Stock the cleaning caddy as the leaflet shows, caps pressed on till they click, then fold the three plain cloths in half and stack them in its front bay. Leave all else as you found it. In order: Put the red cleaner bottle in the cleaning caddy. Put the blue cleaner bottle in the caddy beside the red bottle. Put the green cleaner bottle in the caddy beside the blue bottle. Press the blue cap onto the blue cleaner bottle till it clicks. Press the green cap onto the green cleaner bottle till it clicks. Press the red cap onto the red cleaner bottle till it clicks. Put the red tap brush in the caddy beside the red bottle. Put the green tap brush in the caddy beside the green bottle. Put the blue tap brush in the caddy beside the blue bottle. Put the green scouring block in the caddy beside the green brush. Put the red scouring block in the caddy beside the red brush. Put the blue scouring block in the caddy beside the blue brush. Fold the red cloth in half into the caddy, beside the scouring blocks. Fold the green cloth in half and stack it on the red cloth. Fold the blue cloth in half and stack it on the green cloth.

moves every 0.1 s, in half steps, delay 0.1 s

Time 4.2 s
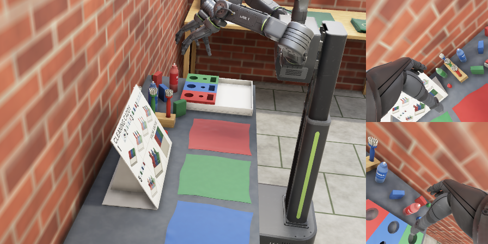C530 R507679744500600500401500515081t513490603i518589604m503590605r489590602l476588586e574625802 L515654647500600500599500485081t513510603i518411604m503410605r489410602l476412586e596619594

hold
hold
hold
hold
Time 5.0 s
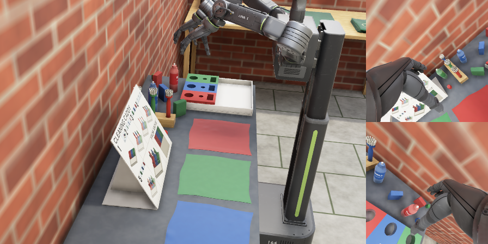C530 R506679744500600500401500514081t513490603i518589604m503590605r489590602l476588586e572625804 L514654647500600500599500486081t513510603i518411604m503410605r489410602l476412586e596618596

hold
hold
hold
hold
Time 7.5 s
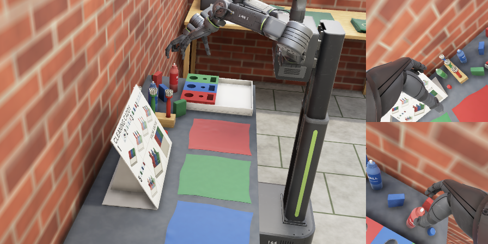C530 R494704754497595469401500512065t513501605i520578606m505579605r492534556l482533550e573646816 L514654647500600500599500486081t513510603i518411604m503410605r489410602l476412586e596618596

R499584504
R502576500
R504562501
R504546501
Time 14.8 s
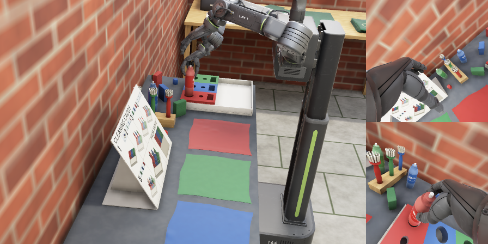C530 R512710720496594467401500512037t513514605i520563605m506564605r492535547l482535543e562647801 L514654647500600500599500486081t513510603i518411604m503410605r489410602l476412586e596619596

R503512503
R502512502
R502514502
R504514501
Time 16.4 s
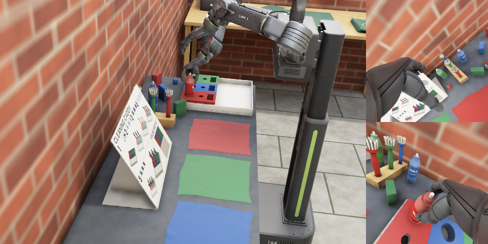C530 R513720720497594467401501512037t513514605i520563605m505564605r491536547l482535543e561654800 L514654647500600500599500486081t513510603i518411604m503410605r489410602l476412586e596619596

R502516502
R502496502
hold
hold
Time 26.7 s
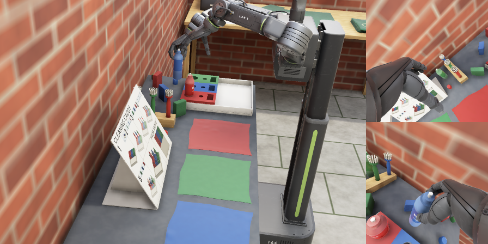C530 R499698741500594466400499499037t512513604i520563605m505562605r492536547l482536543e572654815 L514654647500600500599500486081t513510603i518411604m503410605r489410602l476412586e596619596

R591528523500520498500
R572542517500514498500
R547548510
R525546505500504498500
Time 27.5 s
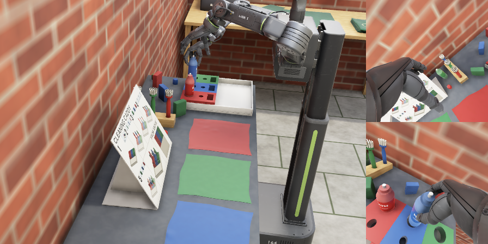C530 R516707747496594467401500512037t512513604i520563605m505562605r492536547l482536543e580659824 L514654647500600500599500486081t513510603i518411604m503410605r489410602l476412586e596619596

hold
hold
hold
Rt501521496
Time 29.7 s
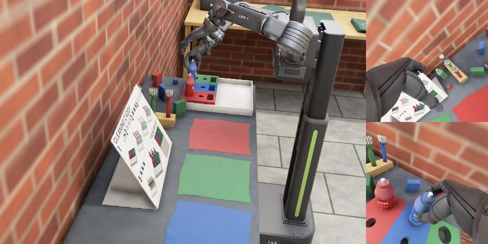C530 R515713746495593464401500512037t512513605i520563605m505562605r492536547l482536543e580661824 L514654647500600500599500486081t513510603i518411604m503410605r489410602l476412586e596619596

R502512500
R502512500
R502512500
R503512503
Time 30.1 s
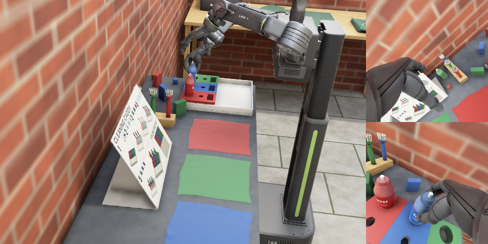C530 R515716746495593464401500512037t513513605i520563605m504562606r492536547l482536543e580663823 L514654647500600500599500486081t513510603i518411604m503410605r489410602l476412586e596619596

R503512503
R504512501
R502512500
R502512500
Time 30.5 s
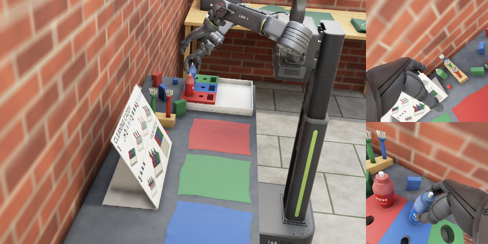C530 R515718746495593464401500512037t513513605i520563605m504562606r492536547l482536543e580664823 L514654647500600500599500486081t513510603i518411604m503410605r489410602l476412586e596619596

R502512500
R502512500
R502510500
Rt501521495
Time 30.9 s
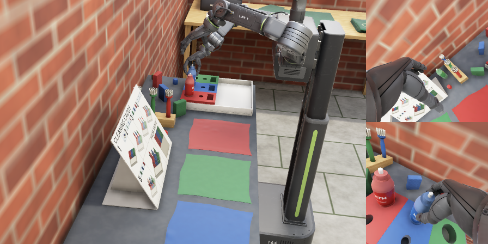C530 R515720746495593464401499512037t513513605i520563605m504562606r492536547l482536543e580665823 L514654647500600500599500486081t513510603i518411604m503410605r489410602l476412586e596619596

hold
R502498502
hold
hold
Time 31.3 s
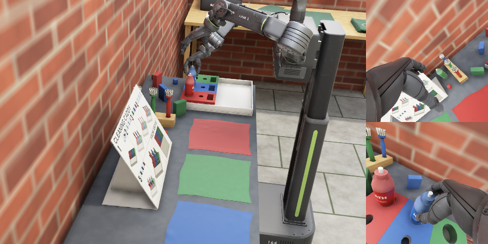C530 R515720746495593464401499512037t513513604i520563605m504562606r492536547l482536543e580665823 L515654647500600500599500486081t513510603i518411604m503410605r489410602l476412586e596619596

R504498501
hold
hold
Rt500511499i500494499m500495499
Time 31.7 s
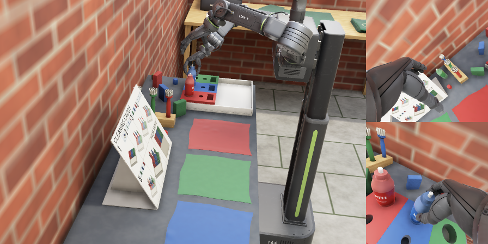C530 R515720746495593464401499512037t513513604i520563605m504562606r492536547l482536543e580665823 L514654647500600500599500486081t513510603i518411604m503410605r489410602l476412586e596619596

R502500500t501500500i500500501m500499500
Rt500499500i500501500m500501500
Rt500499500i500502500m500502500
Rt500499500i500502500m500502500
Rt500498500i500503500m500503500
Rt500493500i500508500m500509500r500500502l500498502
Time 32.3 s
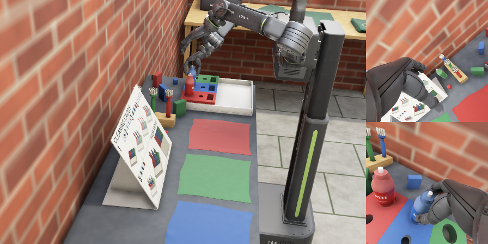C530 R515720746495593464401499512042t513510605i520566606m504565606r492536547l482536543e580665823 L514654647500600500599500486081t513510603i518411604m503410605r489410602l476412586e596619596

Rt500491500i500511500m500512500r500499503l500499503
Rt500493500r500499506l501498504
Rm501505500r500499505l500499502
Rl501498503
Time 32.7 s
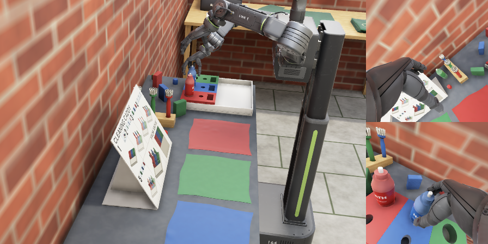C530 R515720746495593464401499512061t513502605i520576606m504576606r492535551l482534546e580665823 L514654647500600500599500486081t513510603i518411604m503410605r489410602l476412586e596619596

hold
Rr500500502
Rl500500501
hold
Rl500500501
hold
Rl500501501
hold
R504490501
R503474503
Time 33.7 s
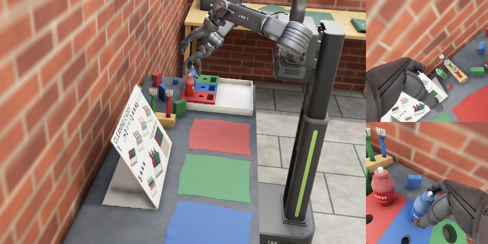C530 R515720746495593464401499512063t513502605i520577606m505577606r492534555l482533550e580665823 L514654647500600500599500486081t513510603i518411604m503410605r489410602l476412586e596619596

R503450505
R503428505
R499416514502498500500
R491418525504494501500
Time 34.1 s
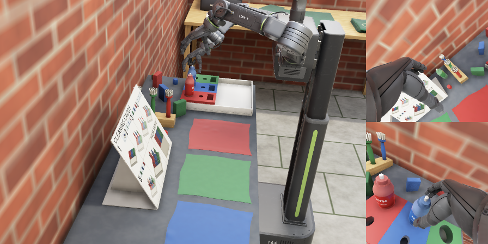C530 R515714747495593464401499512063t513502605i520577606m505577606r492534555l482533550e581662824 L514654647500600500599500486081t513510603i518411604m503410605r489410602l476412586e596619596

R481440543506488501500
R467470560510482500500
R458500575512478501500
R454516582514476501500
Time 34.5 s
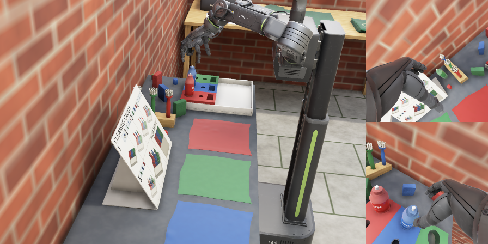C530 R513704752496594467400499507063t513502605i520577606m505577606r492534555l482533550e583657826 L515654647500600500599500486081t513510603i518411604m503410605r489410602l476412586e596619596

R452522584514474501500
R454524582514474501500
R452528582514474501500
R454534580516474501500
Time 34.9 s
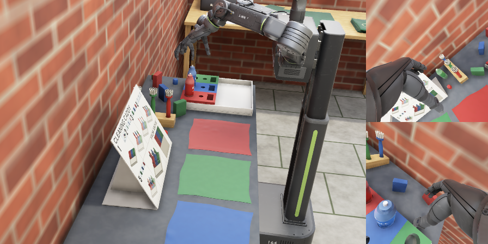C530 R505707765501597474400499493063t513502605i520577606m505577606r492534555l482533550e585657827 L514654647500600500599500486081t513510603i518411604m503410605r489410602l476412586e596619596

R458546571514476501500
R465562558512482502500e482520488
R473578539508488502500
R481588523
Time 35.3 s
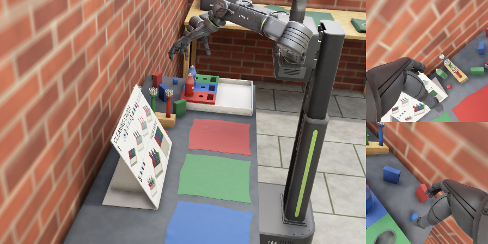C530 R498714776504598481402500480063t513502605i520577606m505577606r492534555l482533550e584659826 L514654647500600500599500486081t513510603i518411604m503410605r489410602l476412586e596619596

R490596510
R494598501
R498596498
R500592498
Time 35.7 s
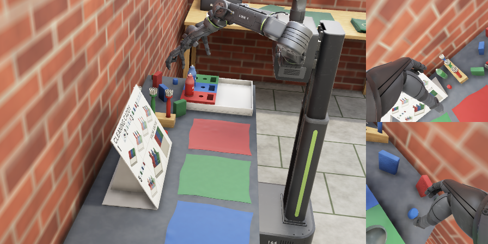C530 R495729779504598483403500477063t513502605i520577606m505577606r492534555l482533550e581665824 L514654647500600500599500486081t513510603i518411604m503410605r489410602l476412586e596619596

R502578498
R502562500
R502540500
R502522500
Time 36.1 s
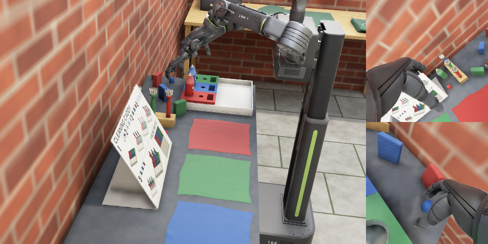C530 R495742779504598483403500477063t513502605i520577606m505577606r492534555l482533550e579671821 L514654647500600500599500486081t513510603i518411604m503410605r489410602l476412586e596619596

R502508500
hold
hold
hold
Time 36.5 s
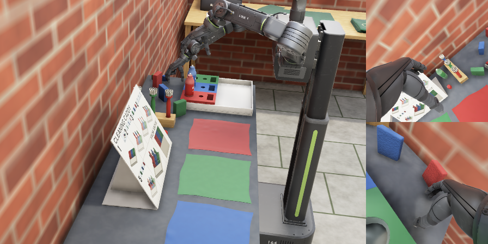C530 R495745779504599483403500477063t513502605i520577606m505577606r492534555l482533550e579673821 L514654647500600500599500486081t513510603i518411604m503410605r489410602l476412586e596619596

R502488500t500502500i500499500m500498500
R502476500t500504500i500494500m500495500
R502460500t500504500i500492500
R500450500500502500500t500504500i500497500m500495500
R495452503500508500500t500504500i500497500m500496500
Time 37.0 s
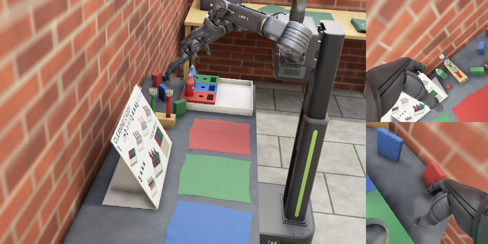C530 R495742779504599483403500478055t513505605i520572606m505573606r492534555l482533550e579671821 L514654647500600500599500486081t513510603i518411604m503410605r489410602l476412586e596619596

R490460508500516500500t500504500m500497499e498476502
R488472510500524500500t500502500i500499499e496480499
R488482510500532500500t500510499i499496499m500494498r500500499l500500499e495486497
R486488509500536500500t500502500i500499500m500499500r500499500l501500500e493492494
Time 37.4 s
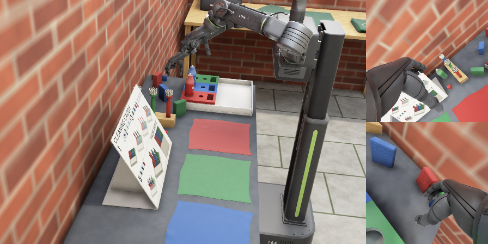C530 R493736780503599483401500484048t513509605i520569606m505569605r492534555l482533550e579668822 L515654647500600500599500486081t513510603i518411604m503410605r489410602l476412586e596619596

R485494511500540500500m500501500
R483496513500540500500t500497500m500503501l500500501
R483498515500540502500
R481500514500540502500
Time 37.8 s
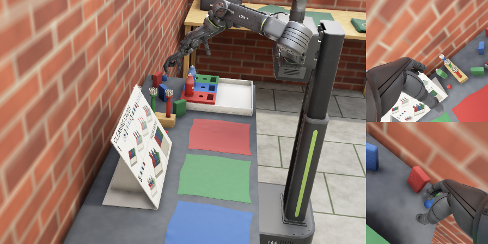C530 R491734782500599483400500504045t513511605i520568606m505568605r492533555l483533550e578667821 L514654647500600500599500486081t513510603i518411604m503410605r489410602l476412586e596619596

R481500512500540502500
R481500512500542500500
R481500514500542500500
R481500514500540500500
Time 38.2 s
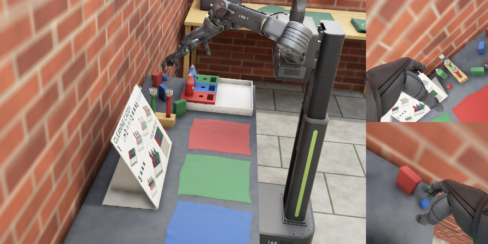C530 R487735784495598483403500526046t513510604i520568606m505569605r492533555l482533550e576668819 L514654647500600500599500486081t513510603i518411604m503410605r489410602l476412586e596619596

R481498512500540500500
R481498514500540500500
R483500513500540500500
R483500513502538500500
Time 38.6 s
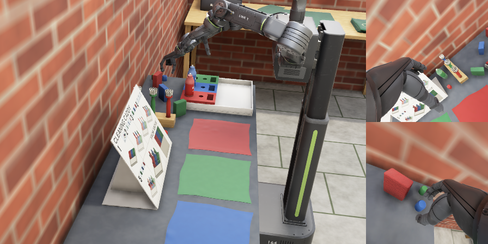C530 R484735786492598484411500546046t513510604i520568606m505569605r492533555l482533550e573669816 L514654647500600500599500486081t513510603i518411604m503410605r489410602l476412586e596619596

R485500511502534500500
R488500510502528500500
R492500507500522500500
hold
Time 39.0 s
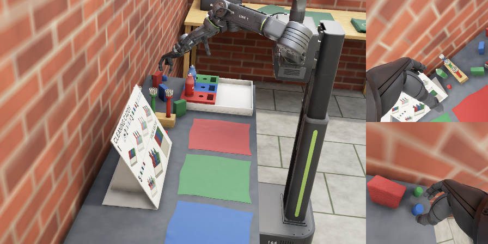C530 R481735788489598486422500563046t513510604i520568606m505569605r492533555l482533550e570670812 L514654647500600500599500486081t513510603i518411604m503410605r489410602l476412586e596619596

R500498502
hold
hold
R502504500
R502510500
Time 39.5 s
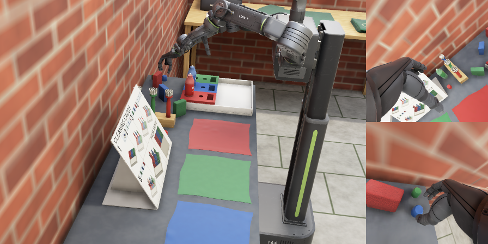C530 R480735788489598487426500567046t513510604i520568606m505569605r492533555l482533550e569670811 L514654647500600500599500486081t513510603i518411604m503410605r489410602l476412586e596619596

R502520500
R502526500
R502530502
R502532502
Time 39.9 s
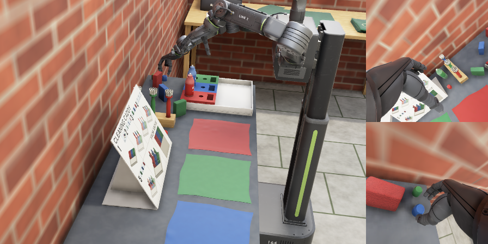C530 R480738788489598487426501567046t513510604i520568606m505569605r492533555l482533550e568672810 L514654647500600500599500486081t513510603i518411604m503410605r489410602l476412586e596619596

R502530500
R502528500502502502500
R502522500
R502516500
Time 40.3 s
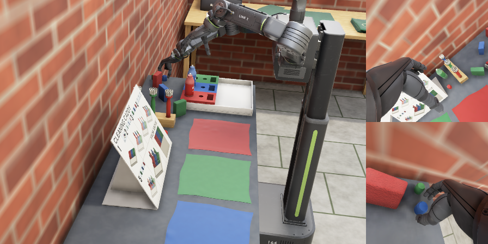C530 R480742788489598487426500567046t513510604i520568606m505569605r492533555l482533550e568674809 L514654647500600500599500486081t513510603i518411604m503410605r489410602l476412586e596619596

R502510500500500500500
hold
hold
hold
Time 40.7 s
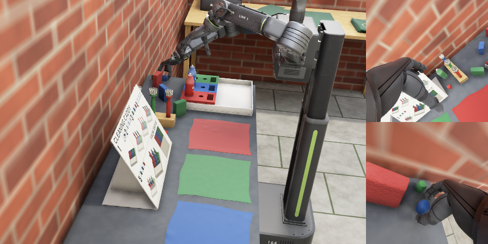C530 R480745788488598487426500567046t513510604i520568606m505569605r492533555l482533550e568676808 L514654647500600500599500486081t513510603i518411604m503410605r489410602l476412586e596619596

hold
Rt500506500i500495500m500495500
hold
Ri500495500m500495500
Rt500504500i500494500m500495500
Rt500504500i500494500m500495500
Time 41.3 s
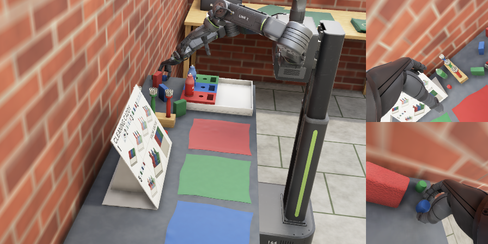C530 R480745788488598487426500567036t513515604i520564606m505564605r492533555l482533550e568676808 L514654647500600500599500486081t513510603i518411604m503410605r489410602l476412586e596619596

Ri500494500m500495500
Rt500504500i500493500m500495500
Rt500504500i500493500m500495500
Ri500493500m500495500
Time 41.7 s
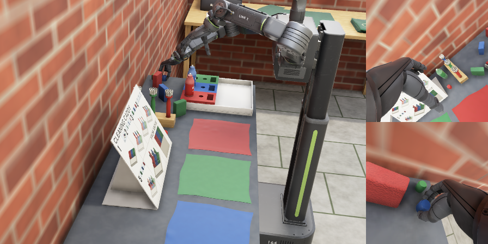C530 R480745788488598487426500567026t513519604i520557606m505558605r492533555l482533550e568676808 L514654647500600500599500486081t513510603i518411604m503410605r489410602l476412586e596619596

Rt500499500i500499499m500495500
Rt501511498i499493498m500496498l500500499
Rt502523493i498489496m500492496r500500498l500500498
Rt503532488i497485495m499488494l501500498
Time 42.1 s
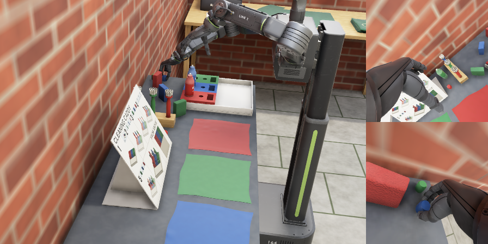C530 R480745788488598487426500567023t513518605i520553606m505554606r492533555l482533550e568676808 L514654647500600500599500486081t513510603i518411604m503410605r489410602l476412586e596619596

Rt503530488i497485494r500500497l501500498
Rt503530488i497483494m499486494l501500498
Rt503529489r500500498
Rr500500498l500500498
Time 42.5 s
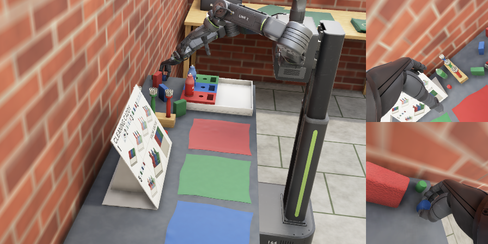C530 R480745788488598487426500567020t513522604i520553606m504555605r492533552l483533548e568676808 L514654647500600500599500486081t513510603i518411604m503410605r489410602l476412586e596619596

hold
Rt503526490i497485494m500488495r500500498l500500498
Rt502521493i498488496m501490496r500500498
Rr500500498l500500498
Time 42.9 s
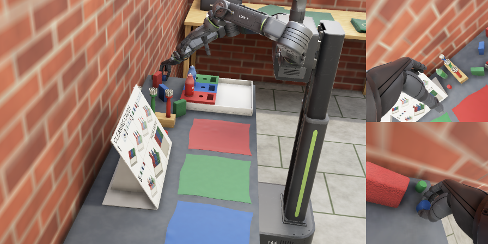C530 R480745788488598487426500567020t512522604i520553606m504555605r492533550l482533546e568676808 L514654647500600500599500486081t513510603i518411604m503410605r489410602l476412586e596619596

R504490501r499501498
R504472501l500501498
R503448503
R503426503
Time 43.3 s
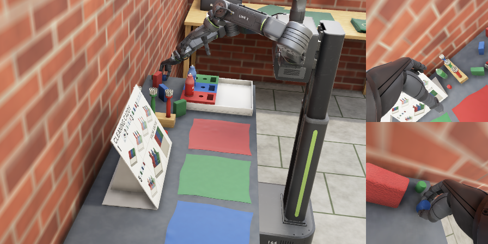C530 R480744788488598487426500567020t512521604i521552606m506555605r492534548l482533544e568675808 L514654647500600500599500486081t513510603i518411604m503410605r489410602l476412586e596619596

R506412509500498500500t503522493r500501499l500501499
R510406519500494500500
R517410536500488500500t503525491i497487495m499489495
R524418550500480500500t504527490i497485495m499487495r500501500
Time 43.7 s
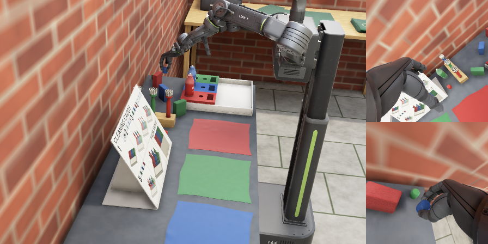C530 R480732789488598487426499567020t513521604i521552606m506555605r492535547l482535543e570669812 L514654647500600500599500486081t513510603i518411604m503410605r489410602l476412586e596619596

R529426563500474500500t504530488i496484494m499486494
R534430571500472500500r500501500
R535434575500472500500
R535436575500472500500
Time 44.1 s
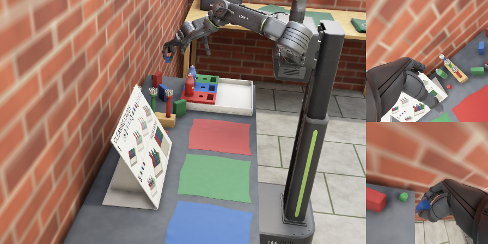C530 R484719798489598486418499557020t513521604i519553606m505555605r492535547l482535542e577663821 L514654647500600500599500486081t513510603i518411604m503410605r489410602l476412586e596619596

R533436575498472500500
R533436575500470498500
R534438573500472500500
R533442568500474500500
